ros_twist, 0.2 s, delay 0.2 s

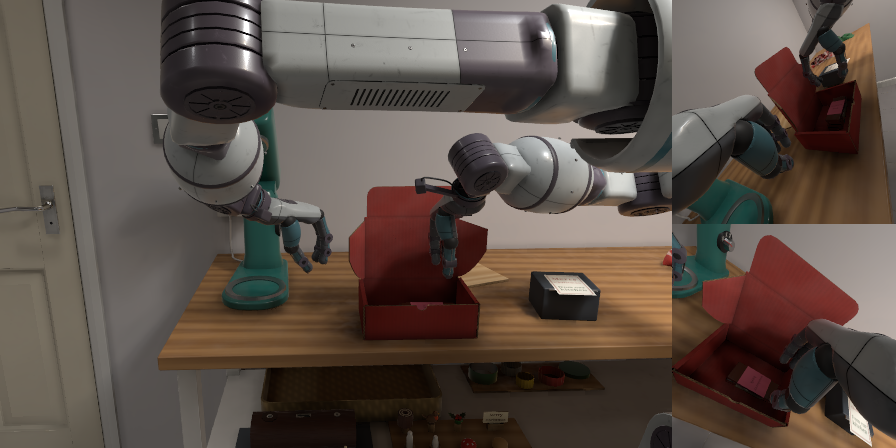R 376 331 149, 1 0 -100, 100 0 1, 53, tips 22 21 153, 30 95 155, 6 95 154. L 401 602 150, 20 -24 -95, -60 74 -31, 15, tips 21 -40 154, 30 -76 154, 6 -76 154. Base. Camera -644 579 506, 97 -2 -26, -3 -100 -1

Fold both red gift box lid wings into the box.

right_twist: {linear: {x: -0.009, y: -0.037, z: 0.013}, angular: {x: 0.00, y: 0.00, z: 0.00}}
right_gripper: {position: 0.053}
right_thumb: {thumb_x: 0.000, thumb_y: 0.000, thumb_z: 0.000}
right_index: {index_x: 0.000, index_y: 0.000, index_z: 0.000}
right_middle: {middle_x: 0.000, middle_y: 0.000, middle_z: 0.000}
left_twist: {linear: {x: 0.000, y: 0.000, z: 0.000}, angular: {x: 0.00, y: 0.00, z: 0.00}}
left_gripper: {position: 0.016}
left_thumb: {thumb_x: 0.000, thumb_y: 0.000, thumb_z: 0.000}
left_index: {index_x: 0.000, index_y: 0.000, index_z: 0.000}
left_middle: {middle_x: 0.000, middle_y: 0.000, middle_z: 0.000}
cmd_vel: {linear: {x: 0.000, y: 0.000}, angular: {z: 0.00}}
